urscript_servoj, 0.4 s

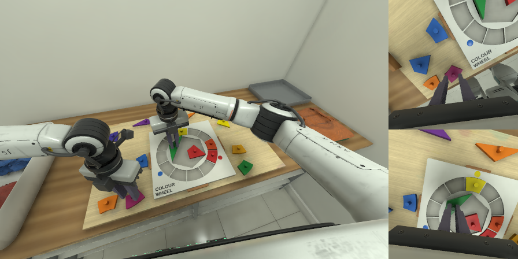R joints 73 3 -77 72 -110 96 53, 487 29 54, 0 0 -100, 23 -97 0, 12. L joints 95 47 -107 129 -89 80 -115, 300 180 63, -13 4 -99, -26 -96 0, 32. Torso joints 352. Base. Camera 148 -11 519, 66 -9 -74, -14 -99 0
servoj([1.2737, 0.0467, -1.3440, 1.2511, -1.9204, 1.6731, 0.9252]) # right
rq_move(231) # right
servoj([1.6518, 0.8281, -1.8756, 2.2557, -1.5607, 1.4038, -1.9998]) # left
rq_move(191) # left
set_torso([0.352])
set_base([0.000, 0.000, 0.0000])

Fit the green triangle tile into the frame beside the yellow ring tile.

servoj([1.2612, 0.0436, -1.3542, 1.2389, -1.9292, 1.6562, 0.9192]) # right
rq_move(255) # right
servoj([1.6040, 0.8170, -1.9068, 2.2337, -1.6229, 1.3696, -2.0007]) # left
set_base([0.000, 0.000, 0.0002])
